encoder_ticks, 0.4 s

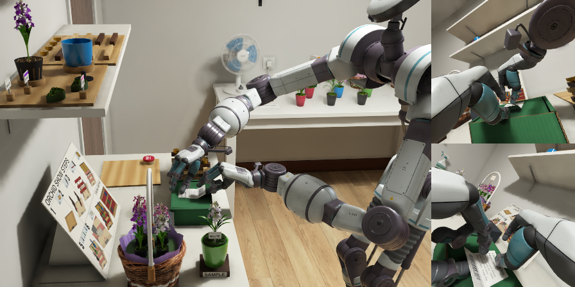R joints 72 45 -72 95 28 -17 38, 822 -76 101, 44 32 -84, 67 51 54, 24, tips 21 29 153, 22 91 155, 9 55 93. L joints 50 24 -67 104 -52 -63 101, 729 -68 95, 80 -21 -56, -60 -17 -79, 8, tips 21 -36 153, 24 -76 155, 9 -53 88. Torso joints 510. Base. Camera 1151 1482 936, -26 -88 -39, -96 28 1
2864,2557,1232,3129,2365,1854,2482,24,21,29,153,22,91,155,9,55,93,2612,2323,1283,3233,1459,1335,3199,8,21,-36,153,24,-76,155,9,-53,88,510,0,0,2048

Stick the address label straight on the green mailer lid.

2855,2554,1237,3124,2357,1859,2483,43,23,9,154,21,90,155,9,55,93,2613,2323,1284,3237,1463,1334,3194,13,22,-32,153,24,-75,155,9,-54,92,510,0,0,2048
